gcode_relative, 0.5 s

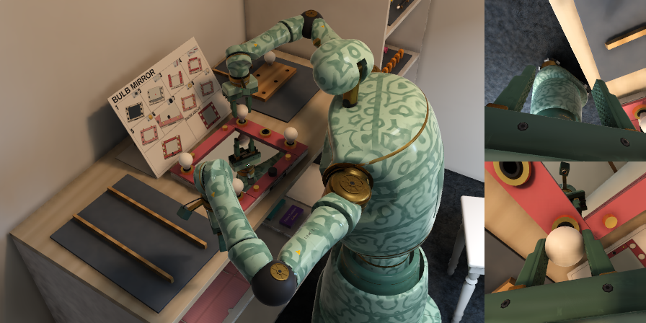R 512 -270 869, 0 1 -100, 75 66 1, 42. L 425 315 929, 1 0 -100, 49 -87 1, 72. Base. Camera 97 1177 2029, 21 -70 -68, -97 -24 -5

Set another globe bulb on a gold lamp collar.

T1 G91 G1 X-0.3 Y-0.6 Z-0.5 A-0.5 B0.4 C-64.6 S32.9
